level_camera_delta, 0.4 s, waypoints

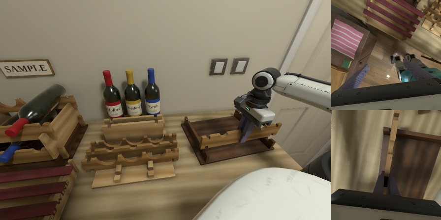R 313 424 416, 0 100 1, -23 -1 97, 12. L -390 152 -110, 0 100 0, 73 0 68, 128. Base. Head -43 34. Camera 511, 0 56 83, 100 0 0

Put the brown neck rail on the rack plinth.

R500515498500500500488 L500500500 B500500500
